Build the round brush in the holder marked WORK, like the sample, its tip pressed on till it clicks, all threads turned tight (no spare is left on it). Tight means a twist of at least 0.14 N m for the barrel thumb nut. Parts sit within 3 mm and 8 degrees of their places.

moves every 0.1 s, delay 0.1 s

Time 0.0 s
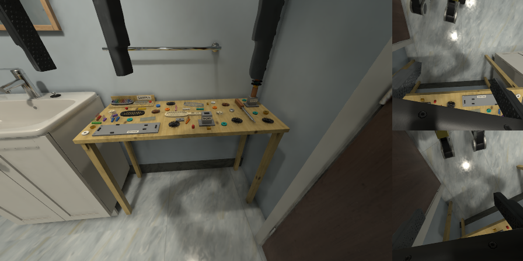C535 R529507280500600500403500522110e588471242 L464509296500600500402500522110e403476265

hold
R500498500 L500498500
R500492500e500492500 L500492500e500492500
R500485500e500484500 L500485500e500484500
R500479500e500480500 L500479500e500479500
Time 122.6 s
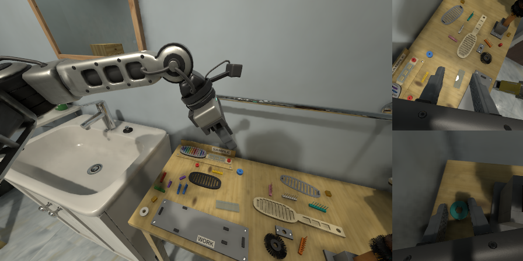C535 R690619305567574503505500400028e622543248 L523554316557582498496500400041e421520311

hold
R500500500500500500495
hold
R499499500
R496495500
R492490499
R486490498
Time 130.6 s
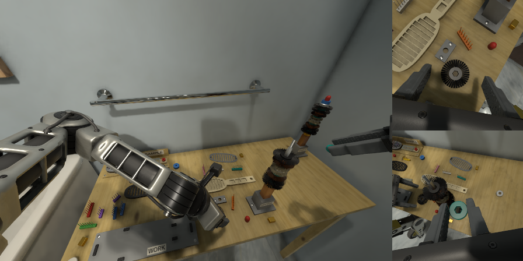C535 R574549303454574549572500569028e629527213 L516608300543586526553500415081e428545313

R482486492500485500500
R482488499499490500500
R484490505500495500500
R490494504
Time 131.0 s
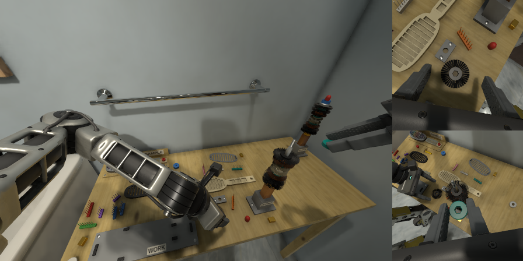C535 R566543302447574540560500580028e628523219 L516608299543586526553500415081e428544313

hold
R500500500500500500500
hold
R498500502 L500501500500500500486
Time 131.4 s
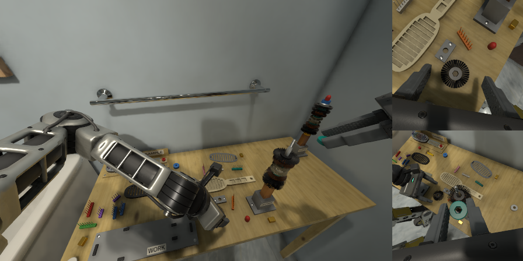C535 R565542302446574540560500580028e628522219 L516608299543586526553500415081e428544313

R490500508 L502506501
R481500515 L504513503500499501500
R478500516 L505519504
R481500514500501500500 L505522504500500500500
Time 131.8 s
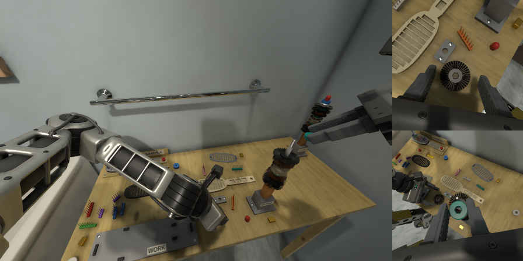C535 R558542307447575540560500580028e627519227 L517613300542587527554500416067e430548313

R489506508 L503519502
R496513503 L501513500
R500517500 L500507500
R501518499 L500502500500500500487
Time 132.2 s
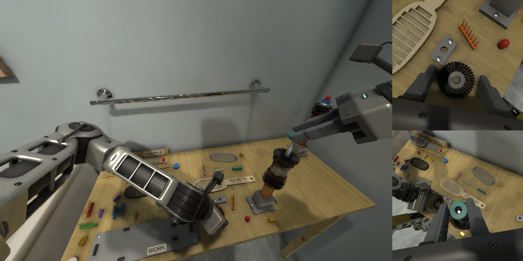C535 R555546310447574541561500579028e626518230 L518619301542587526553500415067e430552312

R500519499
R500520500
R500518500
R500515500 L500498500500500500496
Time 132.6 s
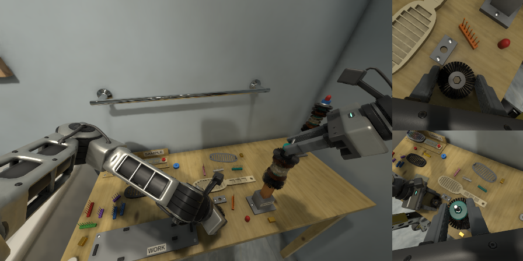C535 R555555309447574540561500579028e627521229 L518619301542587526553500415057e430552312

R500508500 L500489501
R501503500500500500513 L501478501e500484504
L504464501500502500500e501473506
R501499499500500500516 L508453501500504500500e503467506
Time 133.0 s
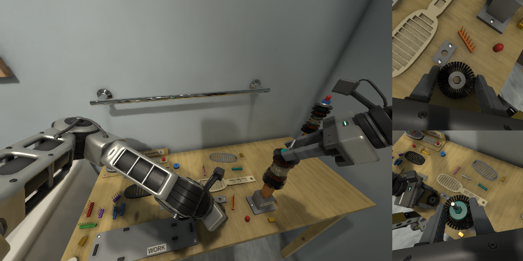C535 R556558309447574540561500579041e627523229 L519609301543587526552500415057e431545314

R507497495 L513449503500507500500e504465505
R515495489 L517449504500509500500e507465504
R524494484 L519449505500510500500
R529495483 L519449505500510500500
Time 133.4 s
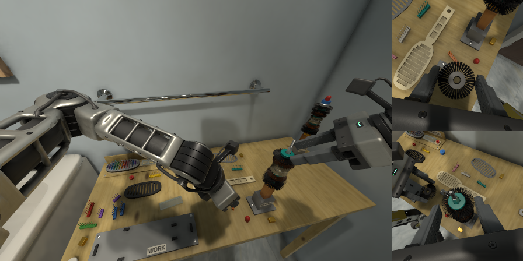C535 R562556305447574541561500579052e628525221 L526587303545587521541500409057e433530315

R531504493499500499500 L519450504500510500500
R531513505498501498500 L519450504500510500500
R531522515498502497500 L519450505500510500500
R533527521498502496500 L520450505500510500500e513477497
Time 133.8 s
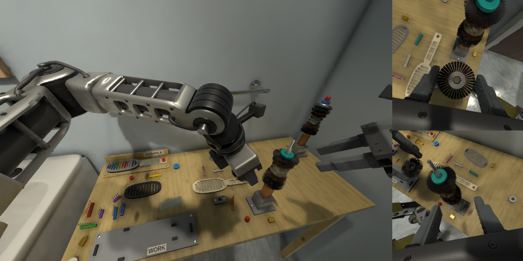C535 R576561306449576540562500579052e629528217 L534564305548587513526500404057e438519315

R534530524497502497500e499498515 L521452505500510500500e518477496
R533531526497502497500e499497518 L522455505500509500500
R528531528498502496500e498498523 L520467504500505500500
R523534530498502496500e496499530 L518481503500502500500
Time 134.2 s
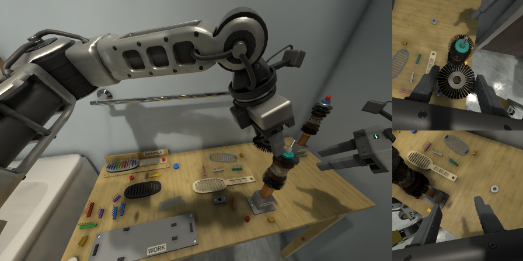C535 R589573315453580538564501577052e629527222 L542546306549587507515500401057e444512313

R517534533498502496500 L511492502
R511534534497502497500
R503534536497502497500 L500500501500500499500
R498535537498503497500
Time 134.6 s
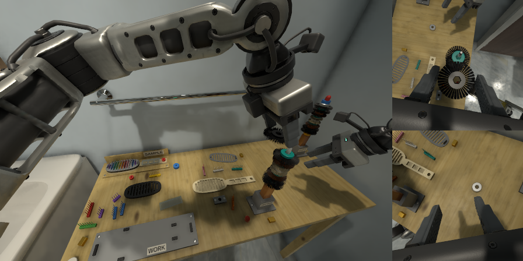C535 R595590332459584535566501575052e625529242 L546543307549587507514500401057e449510313

R496536535499503497500
R496535531498502497500
R497529521
R497522511500501499500
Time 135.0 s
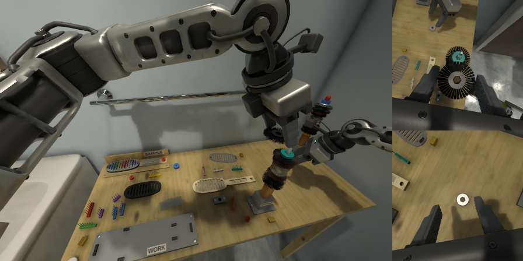C535 R594605344463587533567501574052e617535257 L546543307550587507514500401057e449510313

R499511504
hold
R499500500
hold
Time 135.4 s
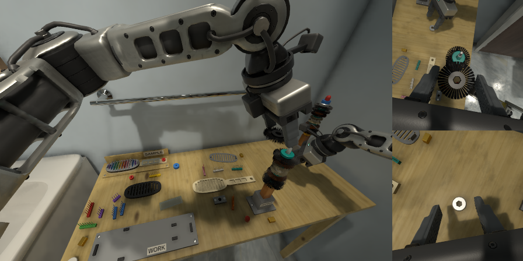C535 R594608345463587534568500573052e616537259 L546543307550587507514500401057e449510313

hold
hold
R498505502500500500487 L513499502500502500500
R496512504 L525499503500505500500
R495520505 L529500503500505500500
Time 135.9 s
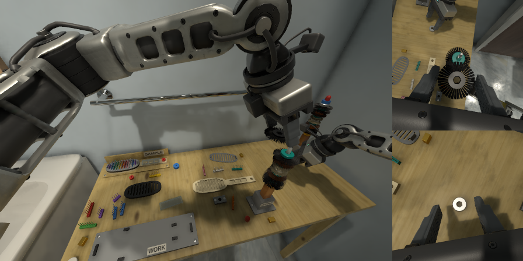C535 R593610346463587534568500573039e616538260 L550543308550587505511500401057e454510313

R496522504 L524501503500504500500
R497519503 L514505501
R499513501 L504511500
R499507500 L500515500
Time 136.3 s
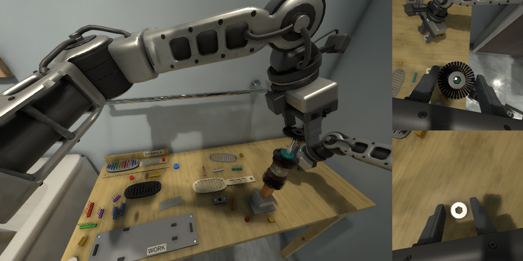C535 R592617348463587534568500573039e613542262 L558544308549587503506500400057e461511312

R500502500500500500487 L500517501
L500517500
L499517500
R500500500500500500496 L500515500
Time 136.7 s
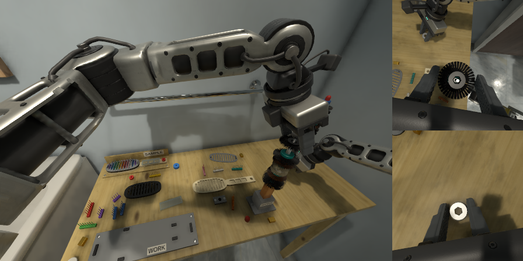C535 R592619348463587534568500573029e613543262 L558552308550587503507500400057e460515313

R500498500 L500512500
R500489500 L500507499
R499478498 L500502500500501500513
R497465493500498500500e509477492
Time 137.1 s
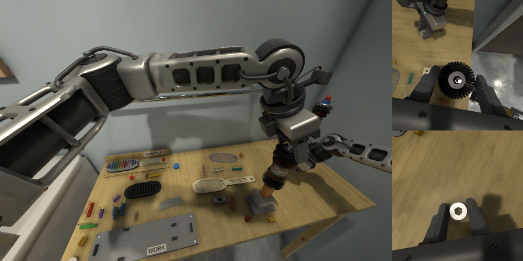C535 R592616347463587534568500573029e614540261 L558556308550587503506500400058e460517313

R495455487500496500500 L498499500500500500500
R491453480500493500500 L491498499
R487456474499492500500 L481495499
R486457471499491500500 L469494500500499500500
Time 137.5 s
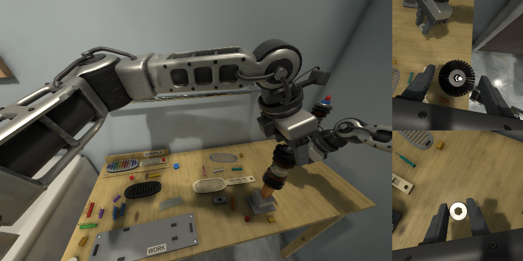C535 R589597341461587531562499578029e620529253 L556556308550587503506500400070e456517314

R486457469500490500500 L460496501500498499480
R486457469500490501500 L459505508500495498500
R486457469499491501500e507486478 L462517515500491498500
R486457470499491500500e505485480 L464524520501489498500
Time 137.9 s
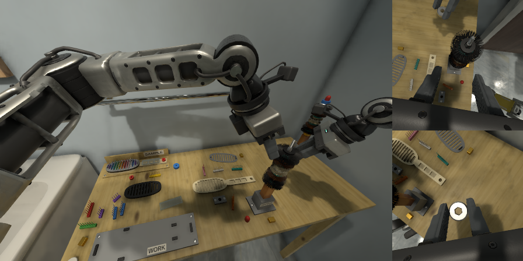C535 R582578327457587526551500586029e624523242 L539556311552585506512500401050e437519315

R486457470499490500500e504488482 L463527522501488497500
R486457469500490501500e503490484 L463528523501488497500
R486458470500491500500 L463529524501488497500
R485458472499491500500 L464528523501488497500
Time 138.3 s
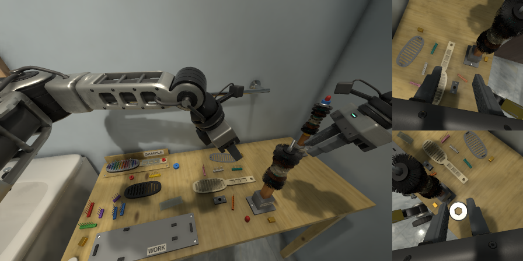C535 R576559314454587520539499592029e625518234 L523568321553583517530500405050e419527311

R483461476499491500500 L463527523501488497500
R482471486 L463528523501488498500
R483482496500497501500 L463528523501488498500e471512482
R489491500 L463528523502487497500
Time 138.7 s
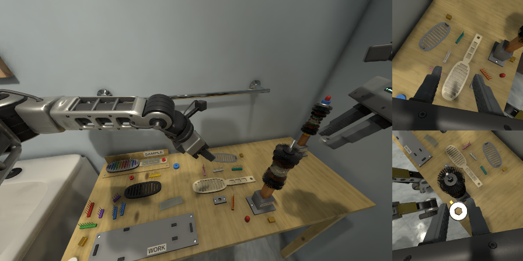C535 R569544305453587515529500596029e624514234 L507581331553580528547500412050e405534304

L463528523502487497500
L463528523502488498500
L463528524502488498500
L465530522502488497500
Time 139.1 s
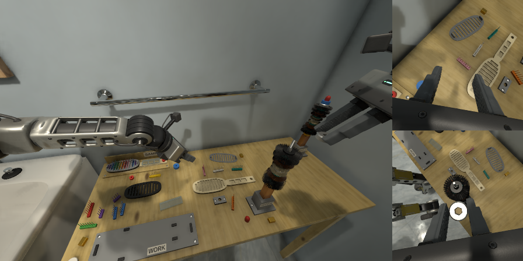C535 R567543305452587514528500596029e624514235 L490593342550577540563500422050e395540295

L469530519502489498500
L479526513502493499500
L489521506e499504498
L496512502500498500500e501501501
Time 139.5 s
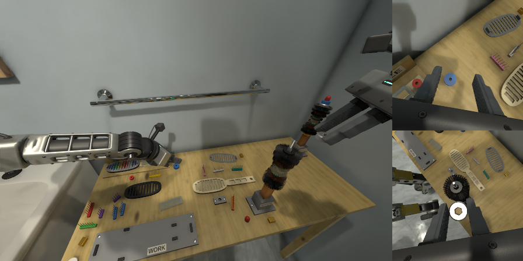C535 R567543305452587514528500596029e624514235 L479605349546575548572500431050e392544292

L499502501500499500500
L500500500
hold
R498500501 L501501500500500500486
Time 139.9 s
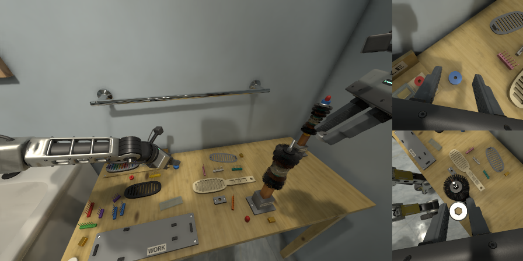C535 R567543305452587514528500596029e624514235 L478607349545574549573500432050e392544292

R487500504 L503506502
R475500507 L504512504
R472500508500501500500 L505518505
R476501506500501500500e492490513 L505522505
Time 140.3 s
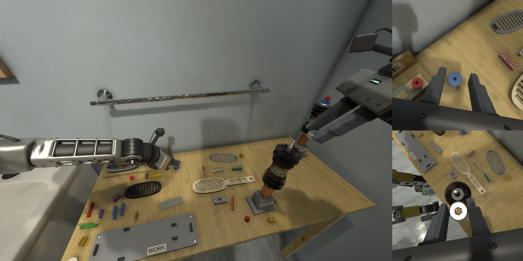C535 R560543308452587514528500596029e622511240 L479611350546574549573500432036e394547294

R486506503 L503519503
R496512501 L501513500
R500517500 L500506500
R501518500 L500502500500500500487
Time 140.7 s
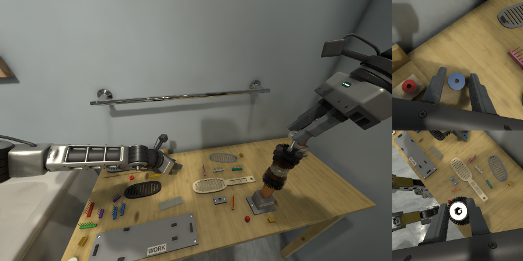C535 R555546309452587514529500596029e621510242 L480618351546574549573500432036e396550294

R500518500
R500515500
R500509500
R500503500500500500513 L500498500500500500496
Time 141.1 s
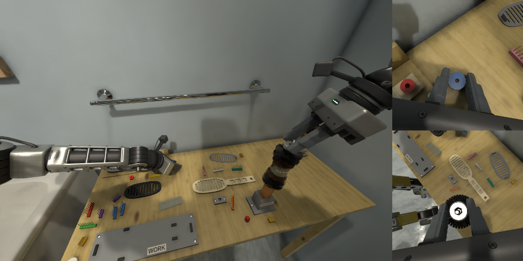C535 R555553309452587515529500596029e622513242 L480619351546574549573500432026e396550294

L500490500
R502499499 L501480499
R508498497 L505467496
R516496496 L511458491e498483502
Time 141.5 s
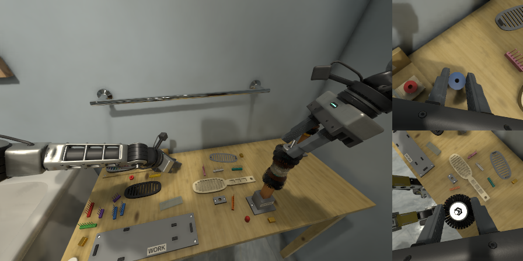C535 R556554309452587514529500596042e623514241 L481613351545574549573500432026e394547294

R528493493 L518457485e502485505
R538492490 L524460481e505488508
R543497489500500502500 L527461479e511489512
R544502491501500503500 L528462478e514490514
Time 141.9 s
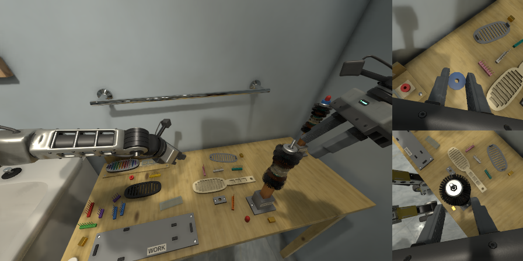C535 R567551306452587515529500596042e625516234 L488596345546574549573500432026e395542296

R544506493501500504500 L528463478e518489516
R541507494501500504500 L528464478e523485518
R531506495501500503500 L529465477500500500500
R521504497500500502500 L530465476
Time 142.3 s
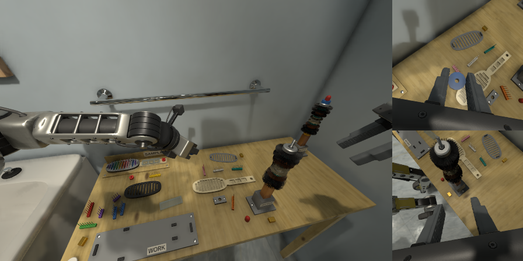C535 R586553302447583516529500596042e628523224 L500579335545574549573500432026e403536303

R510502499500500501500 L531467476
R503501500 L532469475
R500500500 L533471474
L534473473e545476512
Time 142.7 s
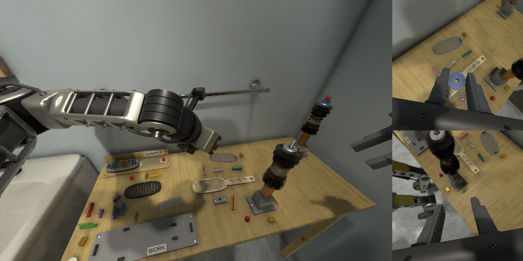C535 R591554301445582517529500596042e628524221 L515562323545574549573500432026e423527313

L536476472
L537478471
L537481470
L537482470
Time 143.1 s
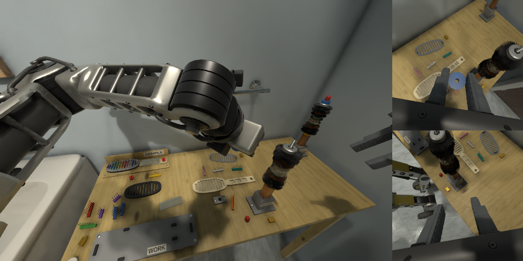C535 R591554301445582517529500596042e628524221 L529553311545574549573500432026e439519315

L537482474
L534484481
L526486493
L517489503
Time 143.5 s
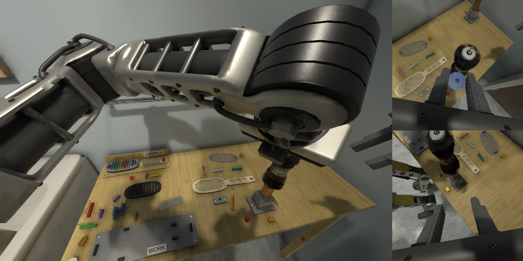C535 R591554301445582517529500596042e628524222 L545546300545575549574500432026e460512312

L508494505
hold
hold
hold
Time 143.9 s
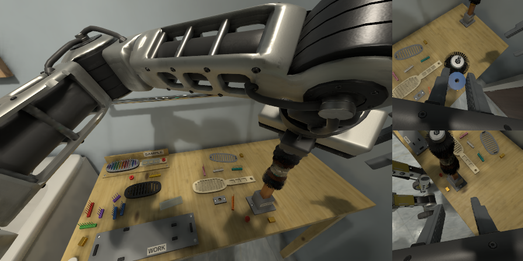C535 R591554301445582517529500596042e628524221 L550543301545574549573500432026e464511311

L509500510
L518500520
L519500522
L516500518
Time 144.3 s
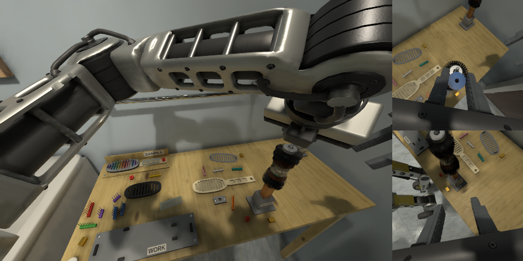C535 R591554301445582517529500596042e628524221 L556543307545575549573500432026e466512311

L509502510
L503506503
L500507500
L499506500
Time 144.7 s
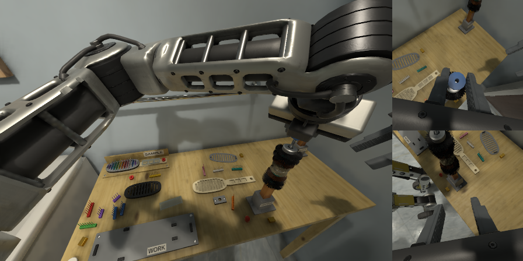C535 R591554301445582517529500596042e628524221 L558545310545574549573500432026e467513311

L500505500
L500504500
L500504500
L500503500
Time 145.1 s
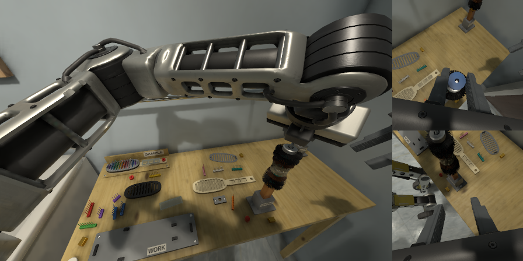C535 R591554301445582517529500596042e628524221 L558547310545574549573500432026e467514311

hold
hold
L500504500
L500508500
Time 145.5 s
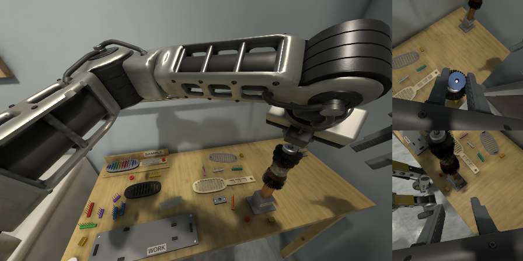C535 R591554301445582517529500596042e628524221 L558548310545574549573500432026e467515311

L500508500
L500506500
hold
L500501500500500500514
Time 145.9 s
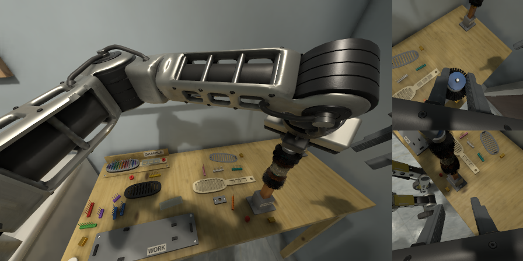C535 R591554301445582517529500596042e628524221 L558550310545574549573500432026e467516311

hold
hold
hold
hold
L500500500498500502500
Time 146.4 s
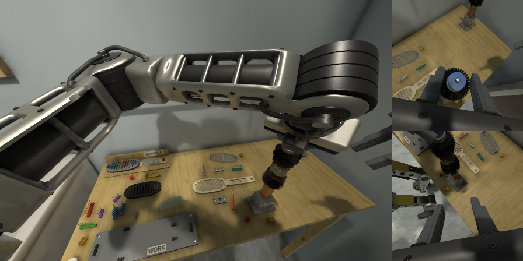C535 R591554301445582517529500596042e628524221 L558550310545574549573500432040e467516311

L500500500495500504500
L500501500492500507500
L499502499490500510500
L499501499489500511500
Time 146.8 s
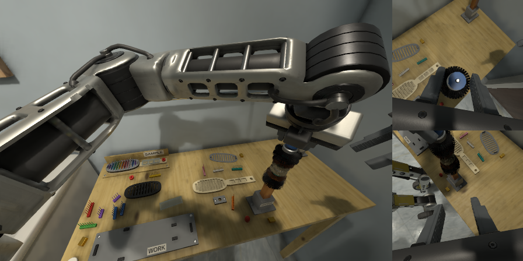C535 R591554301445582517529500596042e628524221 L558551310537584540573500432040e470516310

L499501499488500511500
L499502499487500511500
L499502499487500511500
L499502498488500511500
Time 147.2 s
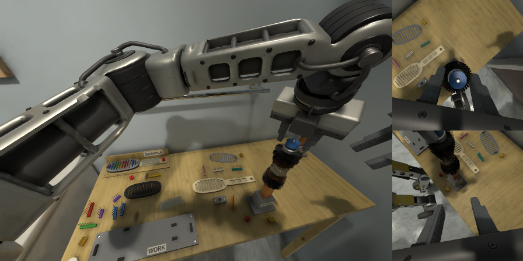C535 R591554301445582517529500596042e628524221 L557551309521595523573500432040e476516308

L499502498488500511500
L499502499488500511500
L499502499489500510500e517495489
L499501498492500508500
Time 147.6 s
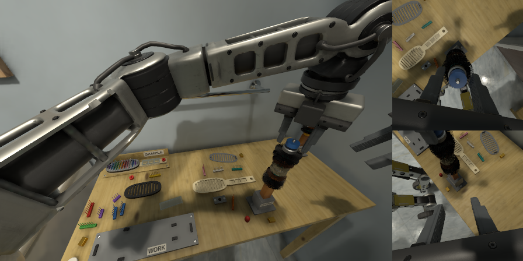C535 R591554301445582517529500596042e628524221 L557553309505600505573500432040e484515303

L499500499495500505500e509496493
L500500500497500502500
hold
hold
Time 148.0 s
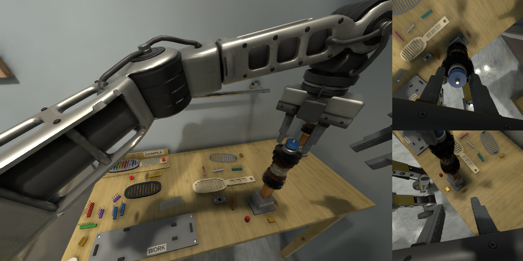C535 R591554301445582517529500596042e628524221 L557552308500600500573500432040e487514301

L500500500500479500500e498488497
L500500500500458500500
L500500501501451500500
L500501501500450500500
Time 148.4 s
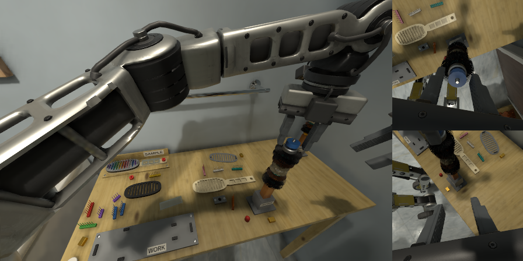C535 R591554301445582517529500596042e628524222 L557552309500600500597500475040e486510300

L500500500500450500500
L500499500500451500500
L500500500500451500500
L500500500500450500500
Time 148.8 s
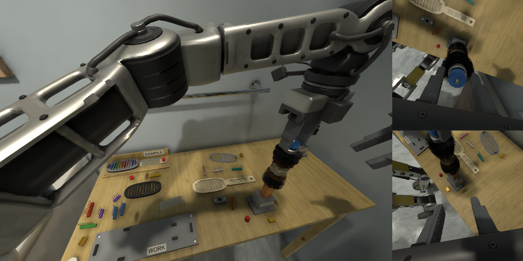C535 R591554301445582517529500596042e628524222 L557552309500600500592500540040e486509300

L500500500500450500500
L500500500500454500500
L500500500500472500500
L500500500500490500500
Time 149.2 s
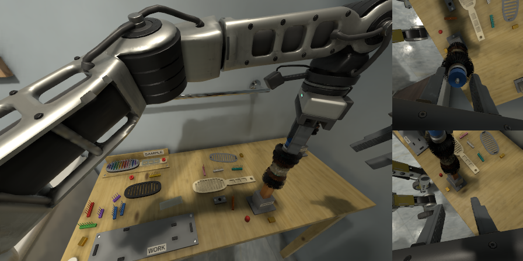C535 R591554301445582517529500596042e628524221 L557552309500600500542500591040e486507299

hold
L500500500500501500480
hold
hold
